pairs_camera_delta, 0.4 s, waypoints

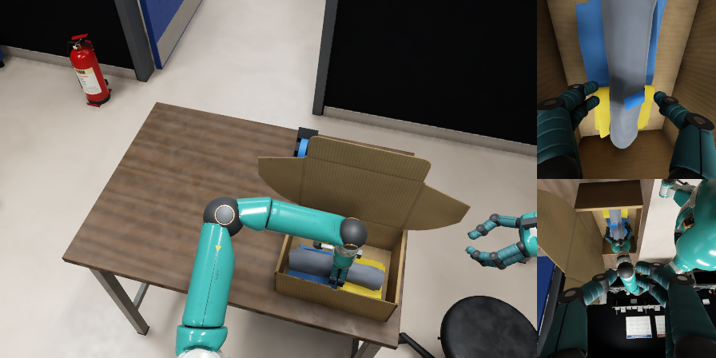R 430 134 892, -70 27 67, -26 77 -58, 25, tips 0 -22 146, 12 21 147, -12 21 147. L 201 239 1212, 3 48 88, 28 -85 45, 76, tips 0 47 146, 12 -46 146, -12 -46 146. Base. Camera 1184, 1 -60 -80

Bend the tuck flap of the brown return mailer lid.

R: position x=+1 y=-16 z=+8 rotation rx=+0.8 ry=-2.0 rz=+1.5 grip=-1 thumb thumb_x=+0 thumb_y=+0 thumb_z=-1 index index_x=+0 index_y=+0 index_z=+0 middle middle_x=+0 middle_y=-1 middle_z=+0 | L: position x=-2 y=-35 z=-46 rotation rx=+1.8 ry=+0.6 rz=-0.5 grip=-2 thumb thumb_x=+0 thumb_y=-3 thumb_z=+0 index index_x=+0 index_y=+2 index_z=+0 middle middle_x=+0 middle_y=+2 middle_z=+0 | base forward=+0 left=+0 turn_left=+0.0
